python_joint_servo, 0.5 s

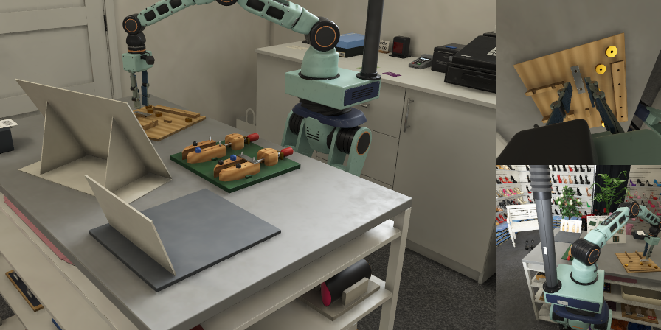R joints 35 60 -17 58 16 64 21, 508 -442 70, 0 1 -100, -95 -31 0, 33. Torso joints 429. Base. Camera 1462 1218 638, -61 -68 -40, -75 66 1
arm.servo_j([0.609, 1.050, -0.294, 1.014, 0.287, 1.124, 0.372])
arm.gripper.move(0.033)
torso.move(0.429)
base.move(0.000, 0.000, 0.000)

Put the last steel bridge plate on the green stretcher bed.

arm.servo_j([0.615, 1.087, -0.284, 1.026, 0.297, 1.069, 0.365])
